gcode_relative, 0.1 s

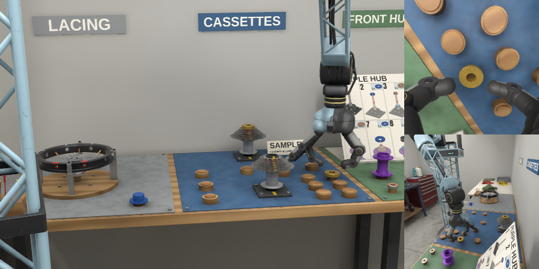R 774 295 43, 0 0 -100, -74 67 0, 47, tips 0 -36 158, 30 125 157, 0 34 160, -30 117 163. Base. Camera -48 -920 489, 32 92 -24, 94 -33 -2

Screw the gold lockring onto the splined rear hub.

G91 G1 X0.0 Y-0.4 Z-2.6 A0.0 B0.0 C0.0 S47.6
